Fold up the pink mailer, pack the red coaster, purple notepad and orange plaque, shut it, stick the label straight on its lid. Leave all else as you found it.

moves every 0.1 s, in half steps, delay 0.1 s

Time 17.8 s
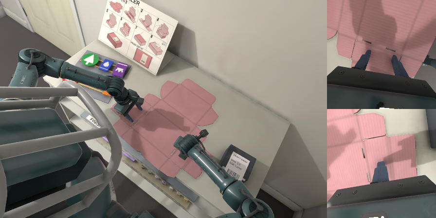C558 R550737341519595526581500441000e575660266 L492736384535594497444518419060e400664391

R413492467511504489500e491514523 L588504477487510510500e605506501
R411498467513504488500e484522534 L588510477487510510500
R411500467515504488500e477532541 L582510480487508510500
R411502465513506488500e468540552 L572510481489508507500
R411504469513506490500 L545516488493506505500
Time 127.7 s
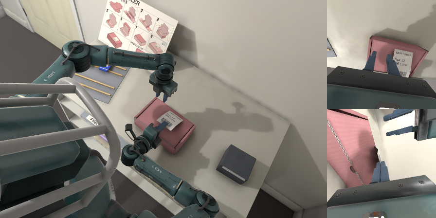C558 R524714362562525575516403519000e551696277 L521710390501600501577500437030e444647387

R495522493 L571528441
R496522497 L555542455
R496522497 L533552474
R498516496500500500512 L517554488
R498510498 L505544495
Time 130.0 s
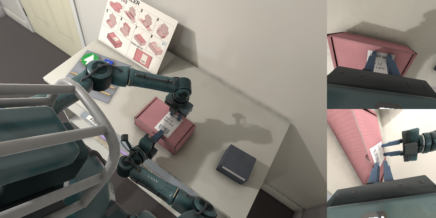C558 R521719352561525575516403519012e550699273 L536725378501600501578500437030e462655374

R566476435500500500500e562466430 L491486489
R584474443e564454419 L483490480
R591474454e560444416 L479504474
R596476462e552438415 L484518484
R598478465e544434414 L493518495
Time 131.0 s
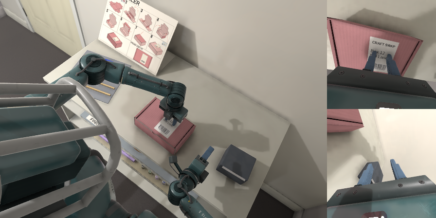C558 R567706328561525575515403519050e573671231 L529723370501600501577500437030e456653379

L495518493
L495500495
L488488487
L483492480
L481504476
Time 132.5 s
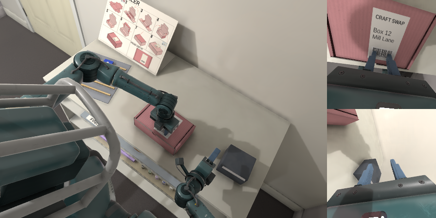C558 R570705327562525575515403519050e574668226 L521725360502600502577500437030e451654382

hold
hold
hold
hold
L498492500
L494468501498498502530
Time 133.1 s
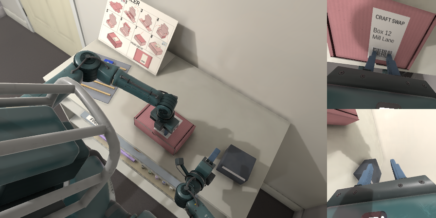C558 R570705327561525575515403519050e574667226 L521725360502600502577500437030e451654382

L479444513
L459438527
L442450539e436466532
R500500500 L432464549e423474532
L428470549e421478526
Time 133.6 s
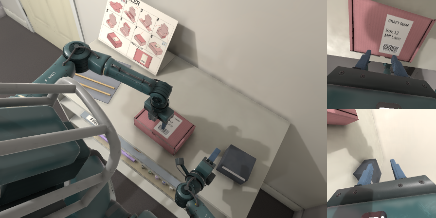C558 R570705327561525575515403519050e574668226 L513713365501600501578500437060e442647388

L428470549
L428470549
L430468549
L437472544
L446478537
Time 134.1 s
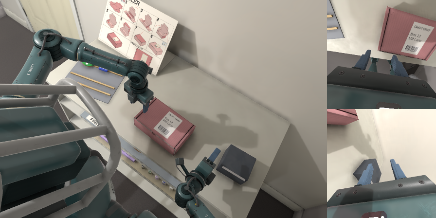C558 R570705327562525575515403519050e574668226 L493705379501600501578500437060e419642393

L470488520
L491496507
hold
L500502500500500500500
hold
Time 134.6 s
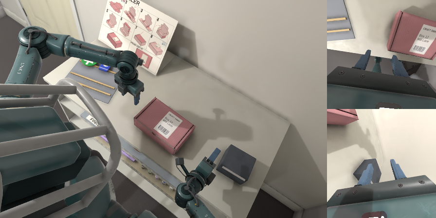C558 R570705327562525575515403519050e574668226 L486701384501600501578500437060e411641393

hold
hold
hold
hold
hold
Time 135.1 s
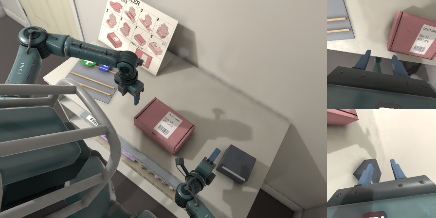C558 R570705327562525575515403519050e574668226 L486702384501600501578500437060e411641393

hold
hold
hold
hold
hold
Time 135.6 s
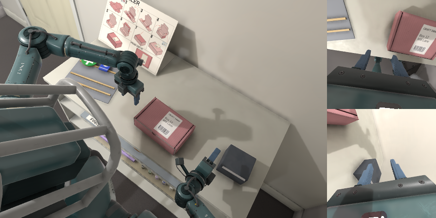C558 R570705327562525575515403519050e574668226 L486702384501600501578500437060e411641393

done
